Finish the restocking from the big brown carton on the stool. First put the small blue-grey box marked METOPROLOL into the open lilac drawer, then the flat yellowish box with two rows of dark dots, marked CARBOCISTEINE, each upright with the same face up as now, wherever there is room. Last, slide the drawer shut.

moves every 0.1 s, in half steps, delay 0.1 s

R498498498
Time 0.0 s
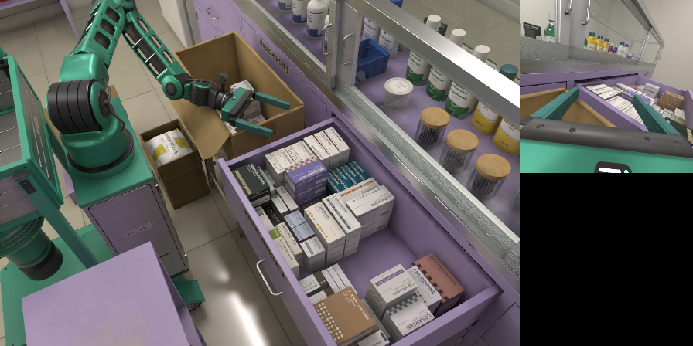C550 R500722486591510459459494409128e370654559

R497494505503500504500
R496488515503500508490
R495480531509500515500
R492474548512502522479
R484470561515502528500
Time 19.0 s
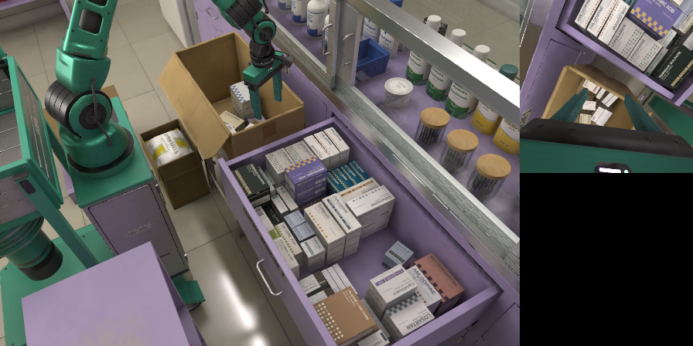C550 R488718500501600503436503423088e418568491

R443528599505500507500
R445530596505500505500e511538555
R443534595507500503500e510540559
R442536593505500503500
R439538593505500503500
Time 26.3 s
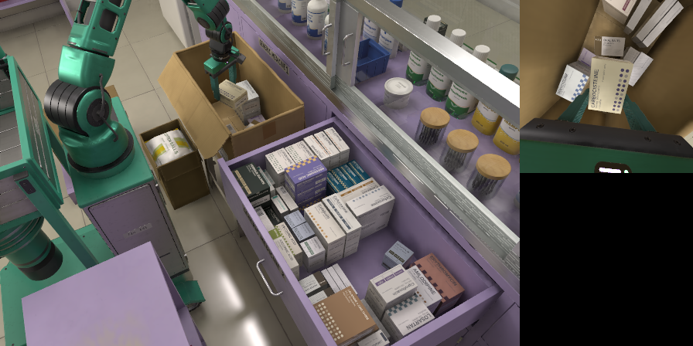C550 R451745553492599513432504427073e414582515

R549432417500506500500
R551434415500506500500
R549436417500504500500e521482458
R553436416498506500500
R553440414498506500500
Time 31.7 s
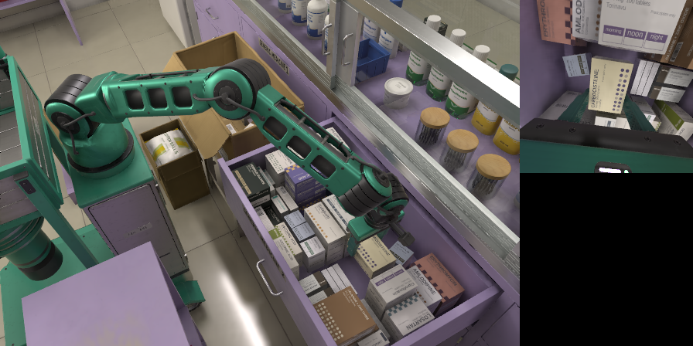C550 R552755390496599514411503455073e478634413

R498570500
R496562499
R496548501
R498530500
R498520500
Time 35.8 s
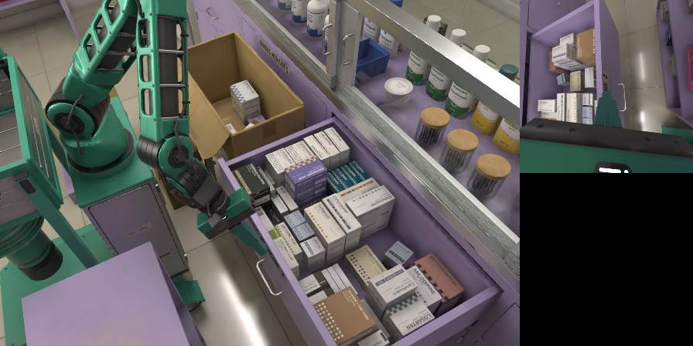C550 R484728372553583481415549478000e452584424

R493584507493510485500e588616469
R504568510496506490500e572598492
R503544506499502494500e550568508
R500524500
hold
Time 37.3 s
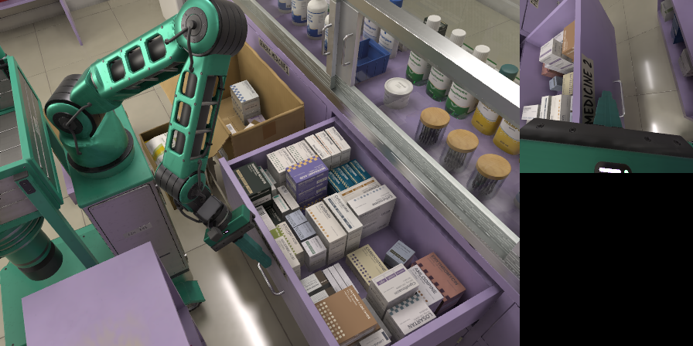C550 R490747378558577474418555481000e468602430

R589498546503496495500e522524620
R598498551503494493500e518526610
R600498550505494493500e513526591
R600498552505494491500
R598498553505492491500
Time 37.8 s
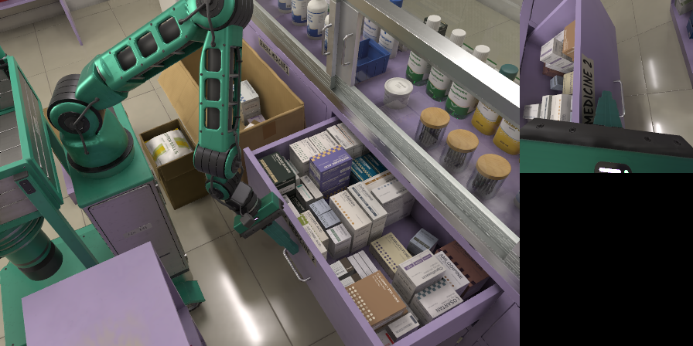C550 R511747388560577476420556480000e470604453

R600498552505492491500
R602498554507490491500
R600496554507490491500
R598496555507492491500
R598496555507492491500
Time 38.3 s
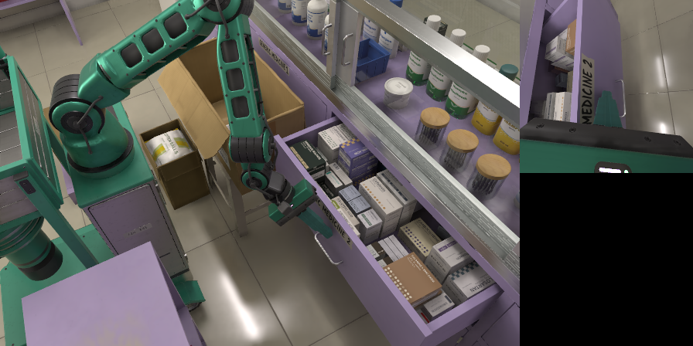C550 R534747400564574482424561477000e471607461

R596496553507492491500
R598496555507492493500
R601494556505492493500
R596494555505494493500
R590494552e516546526
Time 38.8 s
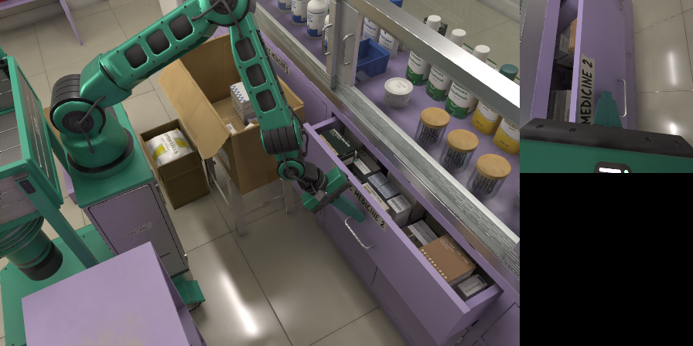C550 R558747411568572487427564476000e472612466

R581494547503496495500
R568494541
R554494534503496495500
R541494528
R530494523
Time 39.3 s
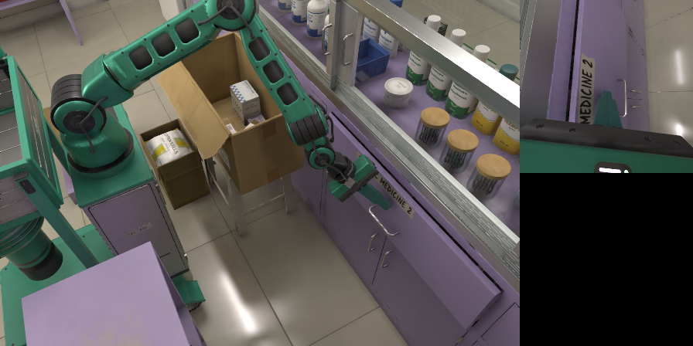C550 R575747420569572489428565476000e474617469

R523494518
R518494513
R516496510
hold
hold
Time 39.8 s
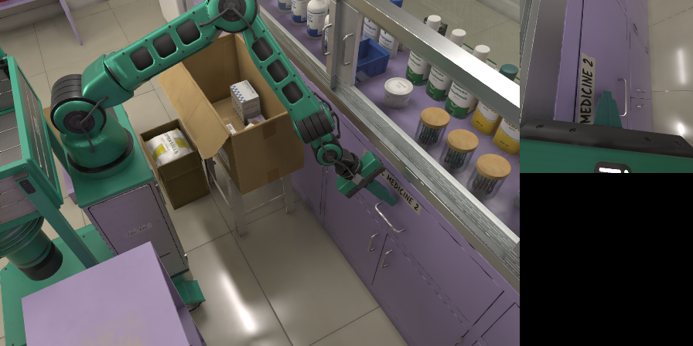C550 R577747422569572489428565476000e474618470

hold
R501488508
R482480503
R453466496
R424462482500500498540
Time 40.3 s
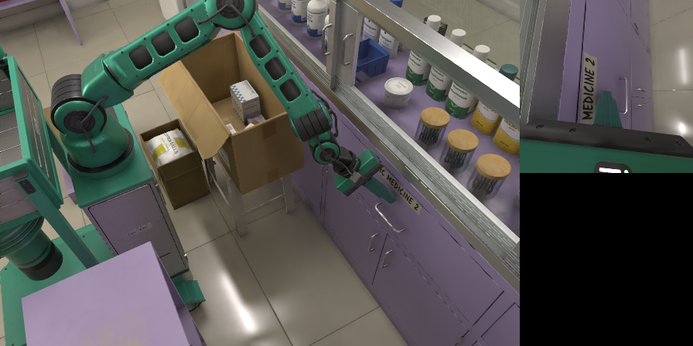C550 R575745422570571490429566476000e473616470

R412454482500500498540
R414458482500500500540
R432466483500500502540
R452476490502500502540
R477488494500500500540
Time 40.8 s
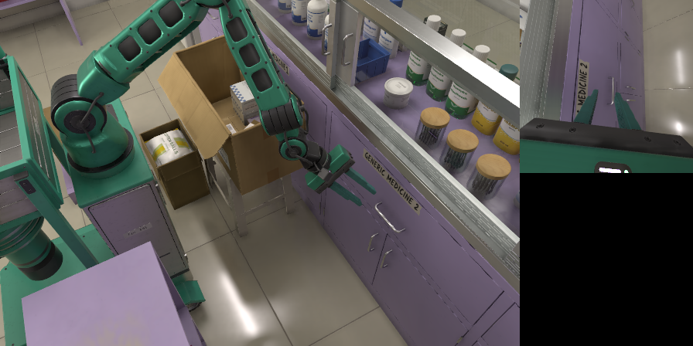C550 R555735419570571490429566476065e465600469

R489494496500500500500
hold
hold
R500498498
hold
R500498498
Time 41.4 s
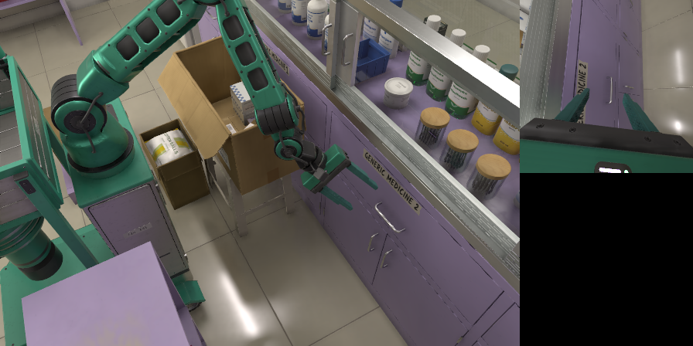C550 R554734418570571490429566476080e465600468

R500498498
R499498496
hold
hold
hold
hold
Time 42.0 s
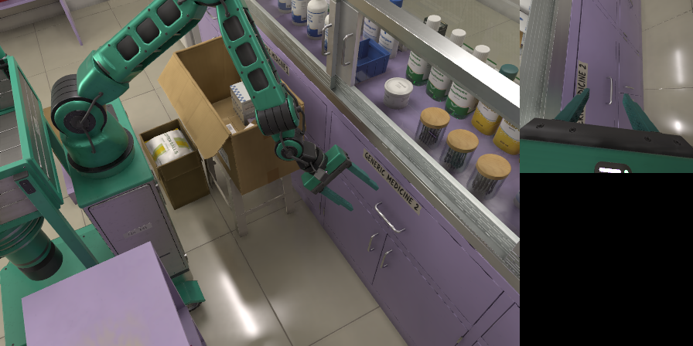C550 R554734418570571490429566476080e465600468

hold
hold
hold
hold
hold
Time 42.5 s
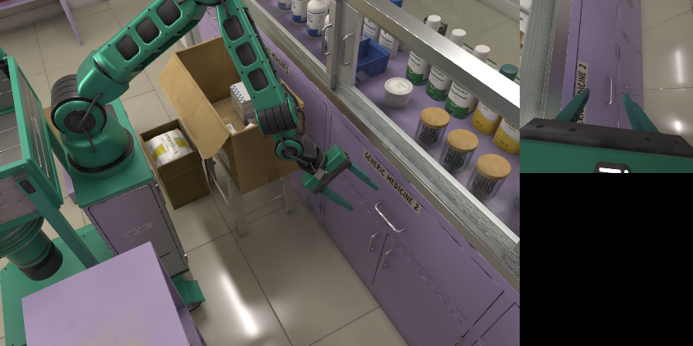C550 R554734418570571490429566476080e465600468

done
